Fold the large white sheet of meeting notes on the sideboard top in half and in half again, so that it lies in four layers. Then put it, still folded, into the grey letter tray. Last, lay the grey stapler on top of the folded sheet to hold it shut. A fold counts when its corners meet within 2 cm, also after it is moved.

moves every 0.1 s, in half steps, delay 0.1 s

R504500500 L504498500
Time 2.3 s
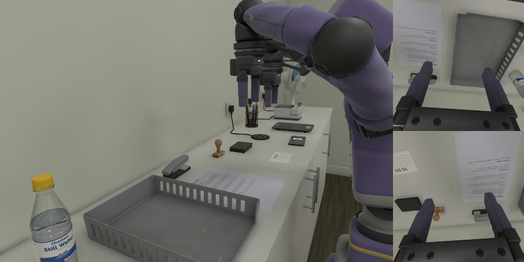C514 R558534455500600500449500414068e603496488 L528523395500600500449500414068e555496349

R502500500500498502500
R494500500499494506500
R480500502497488514500
R464502501496480526500
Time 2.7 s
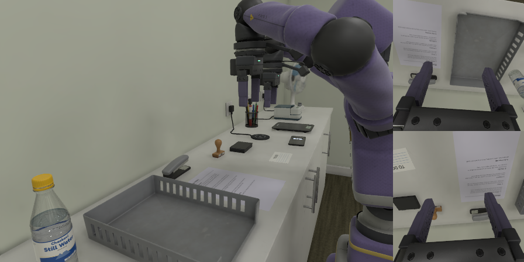C514 R556534455495600499453497412068e603497489 L528523395500600500449500414068e555496349

R450502502495472537500
R436494503498462548500
R426484502503454560500e498536522
R416470503508448570500e498542524
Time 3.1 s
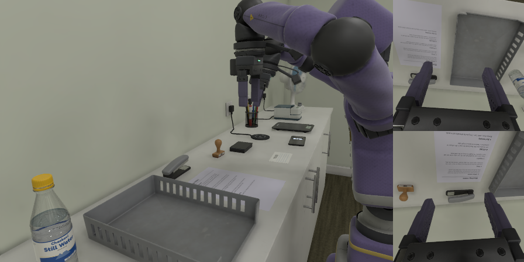C514 R544534455468594493477485404068e603500491 L528523395500600500449500414068e555496349

R412452507517444581500e502544526
R417430511530442592500e510546529
R429408514543444603500e510550527
R449390518559448611500e516552529
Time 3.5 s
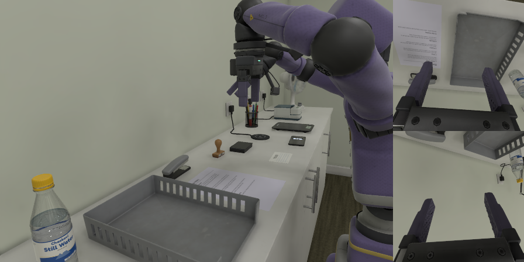C514 R523519457418554481529510405068e605511498 L528523395500600500449500414068e555496349

R474378520580456618500e518554527
R501378518600466622500e522550524
R529392510619476623500e526544522 Le496502504
R554418496635488621500e528540520 Le496496504
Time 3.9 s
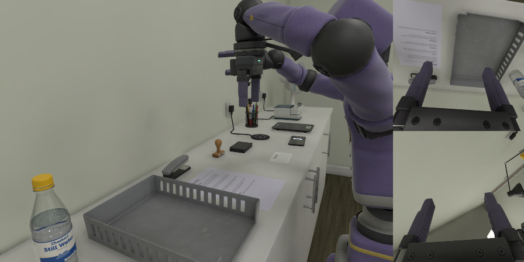C514 R520497461404496471514580442068e608519502 L528523395500600500449500414068e555496349

R572450478642496619500e532536517
R581486461646500616500
R584524453644502616500
R584562453642500613500
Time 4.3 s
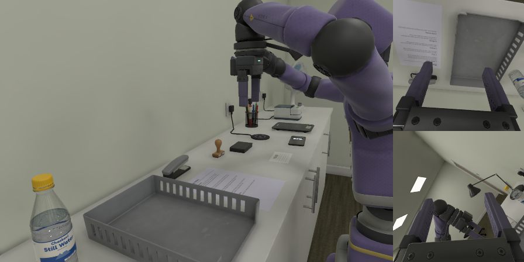C514 R538490454430465438431556546068e617527507 L529523395500600500449500414068e555496349

R577594459639494605500
R570616472634488595500
R561632489628480586500
R555638507619474574500
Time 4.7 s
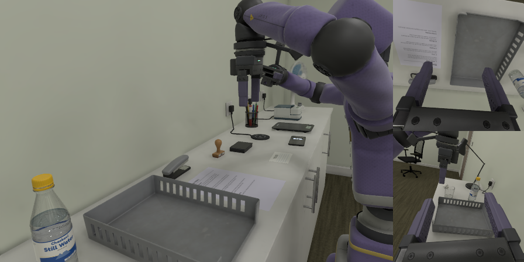C514 R551510448450494414423456547068e623532509 L529523395500600500449500414068e555496349

R548634526607470561500
R543624539596466548500
R540608545585466535500
R536590547572468526500
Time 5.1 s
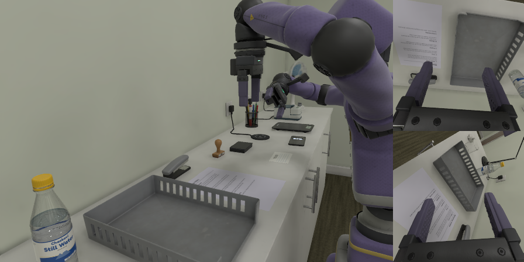C514 R561541455463547420454416472068e630534510 L529523395500600500449500414068e555496349

R530572546558472517500e508508499
R525554538545478510500e506510500
R518536529531484505500 L502500500
R511518515518490502500
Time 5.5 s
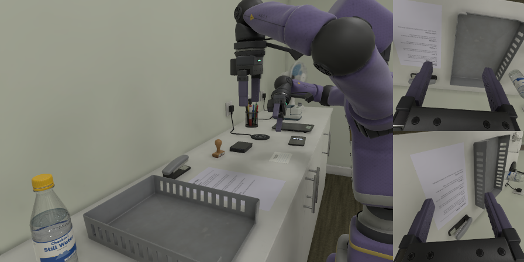C514 R566553463469568433468426440068e633535510 L529523395500600500449500414068e555496349

hold
R504500500
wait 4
R504498498
hold
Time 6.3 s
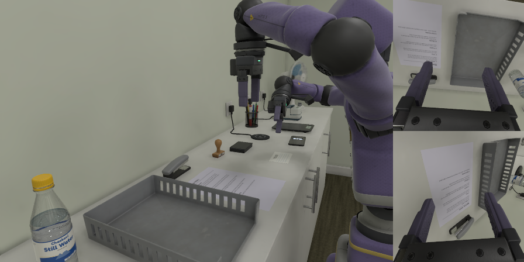C514 R567554464471571436470429436068e633535510 L528523395500600500449500414068e555496349

hold
R504504498500500500492 L502502502500504500500
R513538487504500500500 L494518519500526500500e481508518
R524574476508500497483 L483536536500550500500e470514529
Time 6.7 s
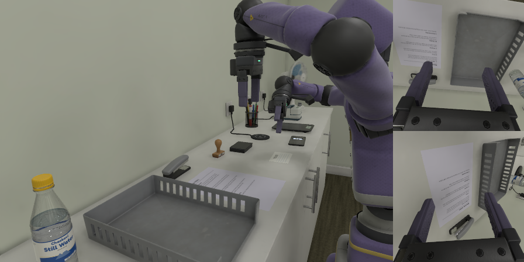C514 R567554464471571436470429436068e633535510 L528523395500600500448500415068e555496349

R530582473510500495500 L478544544500562500500e471512535
R532572475508500497500 L478544546500564502500e473508536
R534560473496500502500 L480544546502564502500e473508538
R536550473483500507500 L480544546502562500500
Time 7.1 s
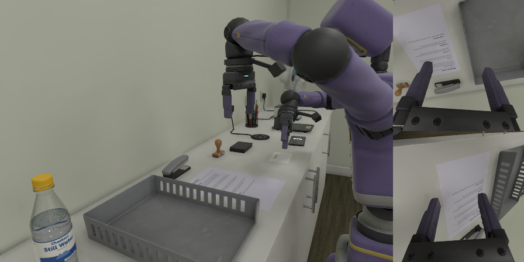C514 R573572458472575440469434432051e639540509 L523534405500600500414500449068e547499357

R536542473477500510500 L480542546500562500500
R536536473475500512500 L480542546500564502500
R538528471473500512500 L480542546502564502500
R536520473473500510500 L482540546502562502500
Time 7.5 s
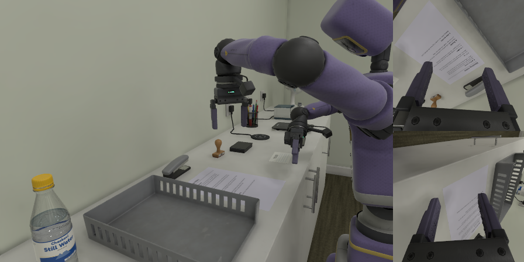C514 R581582452467560428475420445051e649543507 L518543416500600500400500494068e542503366

R523512484485500507500 L482540546500562502500e484514551
L480540544500564502500e485516555
L480538546498564502500e487520557
L480538548499562506500e489522557
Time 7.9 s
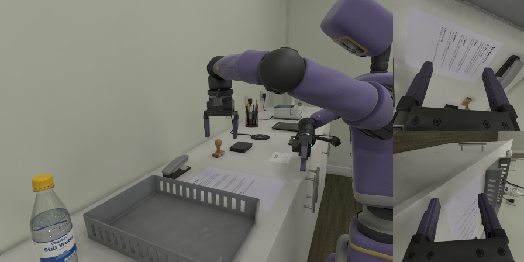C514 R585584449464552422479414453051e652544506 L513552426500600499409500541068e539506377

L482536550497560512500e493520557
L484534551495560516500e497520556
L484534553493562517500e501522558
L483534556493562517500e503526560
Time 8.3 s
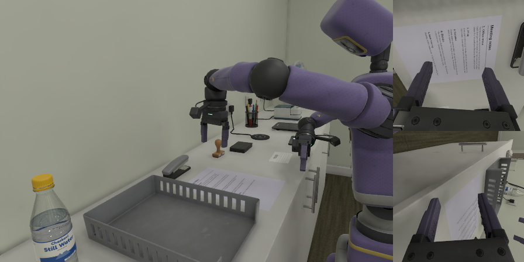C514 R584584449464552422479414453051e652543506 L510560436493600498432497573068e538509386

L483532556496560518500e505524558
L483530556496560518500
L482530552496560518500
L482532546495562516500
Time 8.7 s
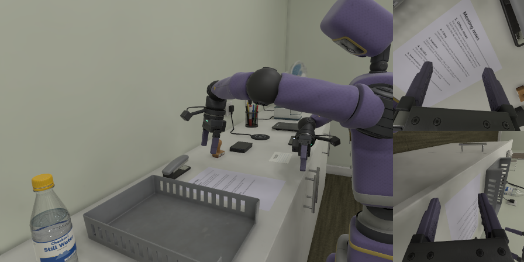C514 R585584449464552422479414453051e652544506 L505567449480598499472495596068e539514398

L479534538495562516500
L475534532496560518500
L472536526500552520500
L472538520504544520500
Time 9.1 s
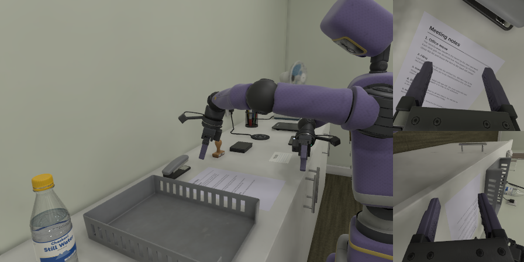C514 R585584449464552422479414453051e652544506 L501575458470595507518499598068e540521404

L471538516508540521500
L475536514508536519500
L485522507505524514500
hold
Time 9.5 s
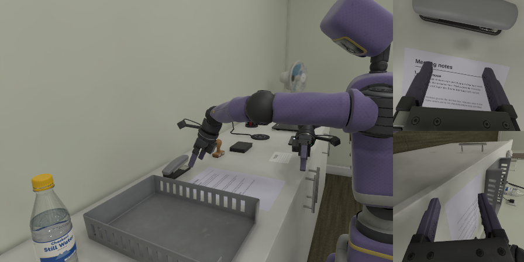C514 R585584449464552422479414453051e652544506 L494584463461590521547500588068e540528405

hold
hold
hold
hold
R500498496 L503496492e502494504
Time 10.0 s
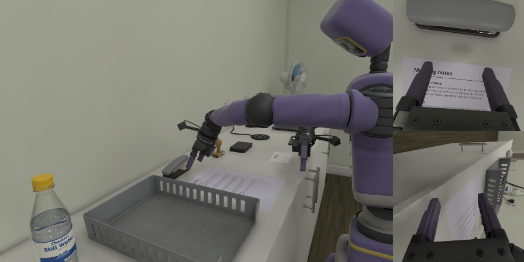C514 R585584449464552422479414453051e652544506 L493585463459588523551501586068e540529404

L505496492
hold
L503498494
hold
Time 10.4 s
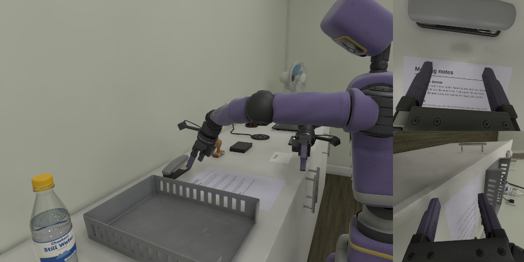C514 R584584449464552422479414453051e651544506 L494585463459588524551501586068e539527404

hold
L504512500
L506536503
L508546505
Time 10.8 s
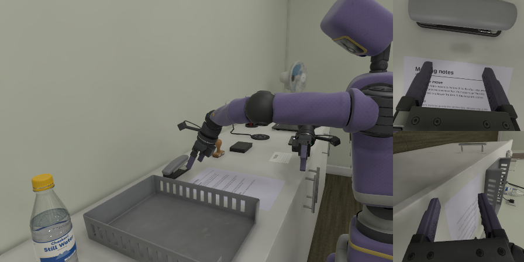C514 R584584449464552422479414453051e651544506 L494587463459588523551501586068e540530405

L508540503
L506532500
L504524498
L504518496
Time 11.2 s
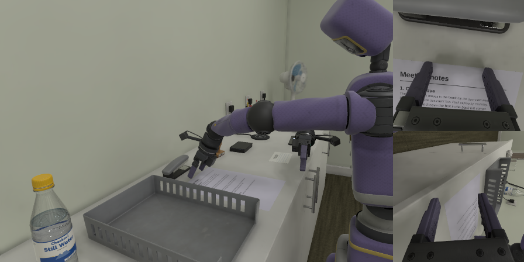C514 R584584449464552422479414453051e651544506 L494595465459588523551501586068e542534407

L504512496
R500500496 L506510496
hold
hold
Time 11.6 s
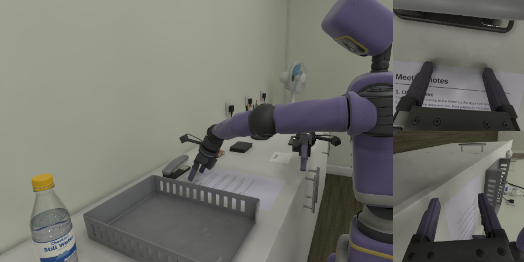C514 R585584449464552422479414453051e651544506 L494597465459588524551500586068e542536408

hold
L509506493
R504500498 L515502491498500494500
R519508492498500500500 L531502483491500487500
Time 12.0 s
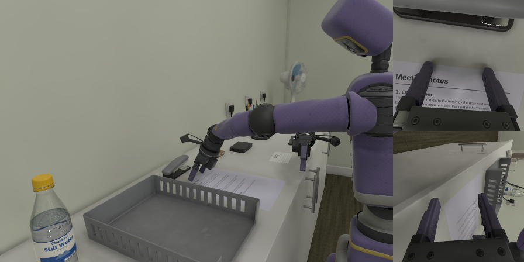C514 R584584449464552422479414453051e651544506 L495597464459588524551500586068e542536408

R535518485 L544502476486500479500
R535526485 L550504474484500473500
R525528488498500502500 L552504474483500469500
R511532493 L552502474481500469500
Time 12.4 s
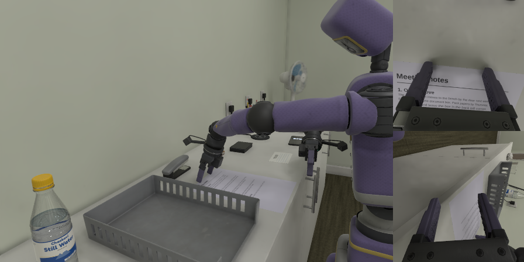C514 R590589447464550421479414454051e654543506 L503597461474595515551500586068e541534406

R504536496 L550502476481500469500
R500540494e497538488 L548502478484500471500
R500540494e504548480 L544502478486502475500
R502524496e505534484 L529500484491502485500
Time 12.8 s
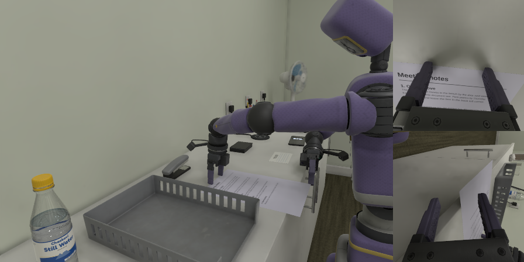C514 R591597446464549421480413455051e655548504 L513598457495600503551500586068e541534407

L511500491495500492500
R500500498
hold
R500498496
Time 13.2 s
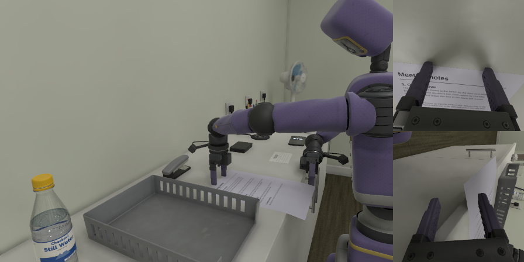C514 R591599446464550421479413455051e656552502 L515598456500600500551500586068e542535408

R493498483
R483500467
R481500461
R481498461
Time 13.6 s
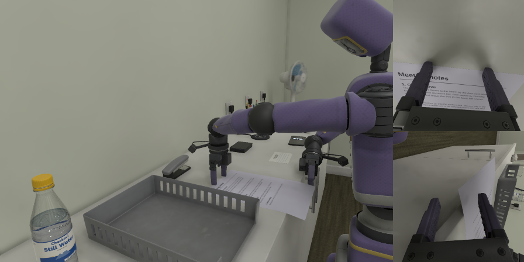C514 R588599442464550421479413455051e654555501 L515598456500600500551500586068e542535408

R481498461
R481498465500500500482
R490496477498500500500
R497492490496500498466
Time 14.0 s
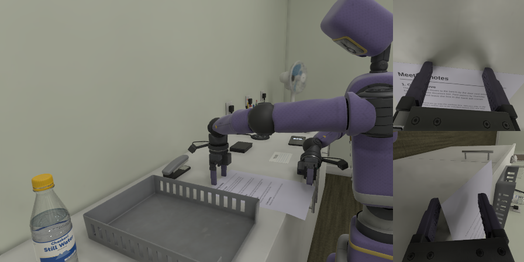C514 R584599434464549421479413455050e648561500 L515598456500600500551500586068e542535408

R500490498494500499500
R500490498492500501472
R502488498492500501500
R502486496492500501500
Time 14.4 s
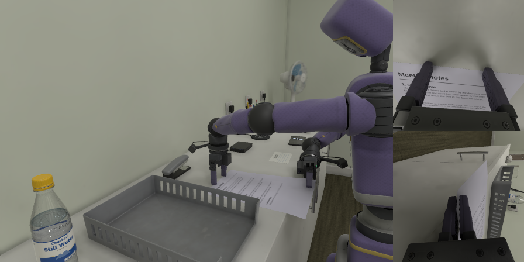C514 R584597434464545418479411460001e648561499 L515598456500600500551500586068e542535408

R500484496488500501500
R500484496484502499500
R502490496488502499500
hold
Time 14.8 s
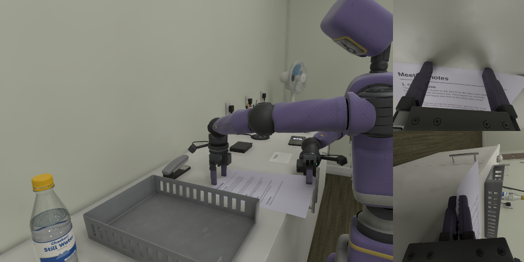C514 R584594434463537415479407469001e649561499 L515598456500600500551500586068e542535408

hold
hold
hold
R502492498489500489500
R502484498480500476500
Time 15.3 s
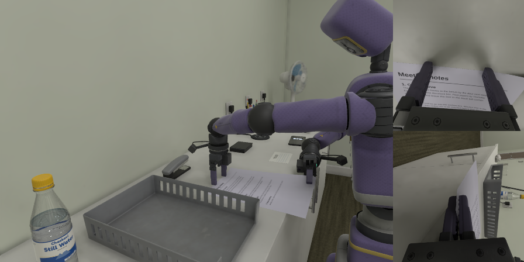C514 R584594434464535413475407472001e649561499 L515598456500600500551500586068e542535408

R500480496476500472500
R500480496476502472500
R500482498476502472500
R498482500476502472500
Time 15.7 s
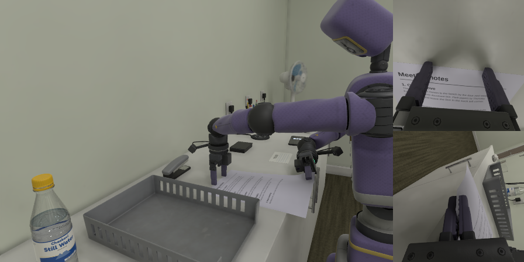C514 R584590434470526408455411490001e648562498 L515598456500600500551500586068e542535408

R496480500476504472500
R496478500476504474500
R494478500476506474500
R490478501476506472500
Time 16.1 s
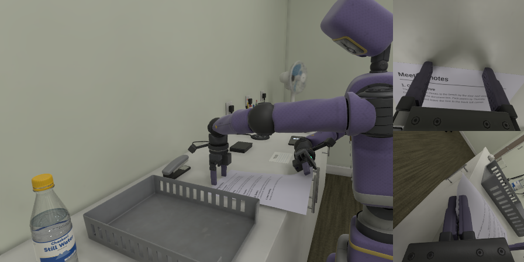C514 R582585435471514405438422507001e647563498 L515598456500600500551500586068e542535408

R490478503478506472500
R488480505478508474500
R488480505476508474500
R488478505476508472500
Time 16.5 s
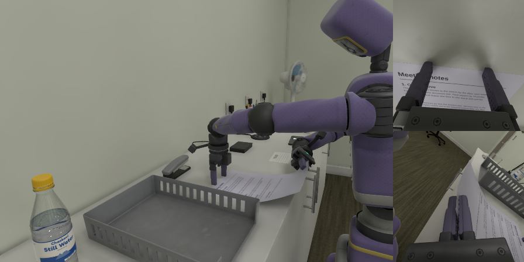C514 R580581436468504405424440523001e646564498 L515598456500600500551500586068e542535408

R486480505478508472500e492498503
R484482505478508472500e492496505
R485482507480510472500
R487482507480510472500
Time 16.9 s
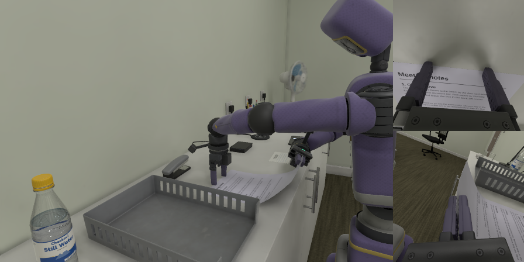C514 R577577438463496407416460535001e646563498 L515598456500600500551500586068e542535408

R485482507480510472500
R483482507480510472500
R483484507480512472500
R483486507482510471500
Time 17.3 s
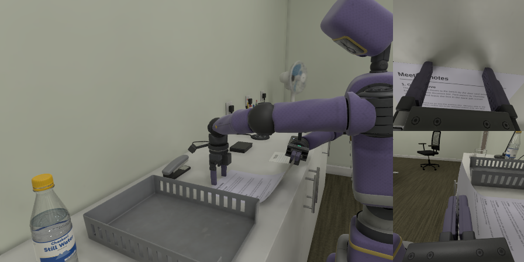C514 R573574440455491411413485546001e646563499 L515598456500600500551500586068e542535408

R483486507481508469500
R483488509481506467500
R483490509481506467500
R481490510483504469500
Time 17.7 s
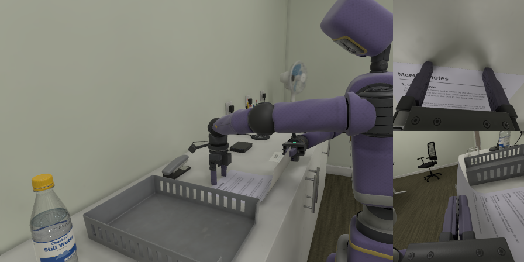C514 R569571442447490415415513551001e645561500 L515598456500600500551500586068e542535408

R481490510483504469500
R481492510483504467500
R481494510481504467500
R481496510481504467500
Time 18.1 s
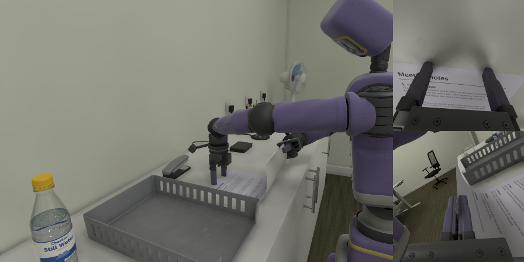C514 R564569445443492418423540550001e643559501 L515598456500600500551500586068e542535408

R483498507483504467500
R483498507483502467500
R483500509483502467500
R483500509483502469500
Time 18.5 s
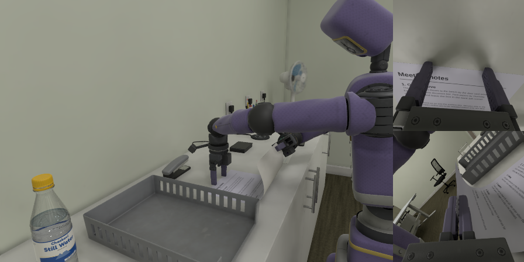C514 R560569448439497420439567543001e640557503 L515598456500600500551500586068e542535408

R483502509483502467500
R483502507483502467500
R483500507483502467500
R483500507483502467500
